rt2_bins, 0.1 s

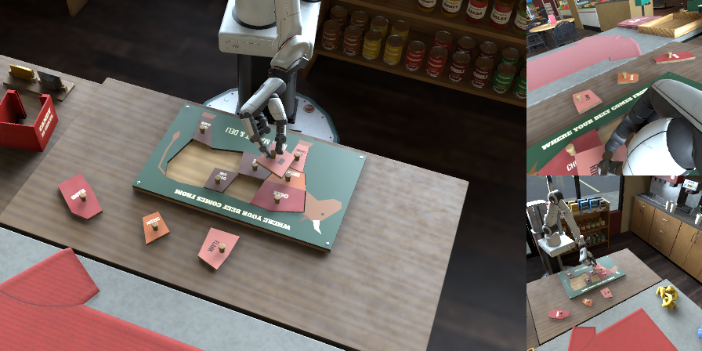R 605 118 96, 63 36 -69, 49 -87 0, 4, tips 21 46 176, 23 79 178, 9 64 89, -15 61 79, -31 60 72. Base. Camera 1810 266 1487, -62 -9 -78, -15 99 1

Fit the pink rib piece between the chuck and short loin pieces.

0 129 127 128 127 129 139 255 128 128 128 128 128 128 128 128 128 128 128 128 128 128 128 128 128 128
